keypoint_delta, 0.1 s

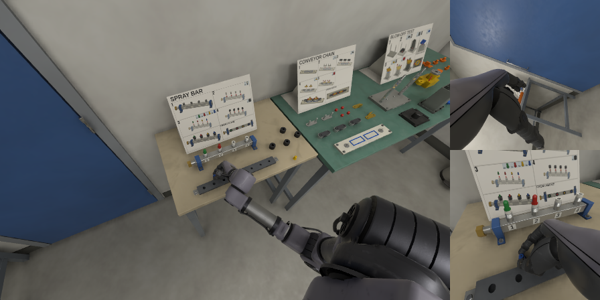R -44 775 379, -60 80 -2, 16 14 98, 0, tips 14 34 124, 21 55 126, 5 44 70, -11 40 63, -27 37 56. L -500 726 -164, -66 72 -18, 66 45 -61, 96, tips 15 12 123, 26 -105 124, 5 -106 125, -16 -106 122, -40 -102 103. Base. Head -53 56. Camera 1655, 0 83 56, 100 0 0

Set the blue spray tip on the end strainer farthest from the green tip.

R503476501499500505501500504t502513496i499488495m500500498r500500498l500500498 L500500500
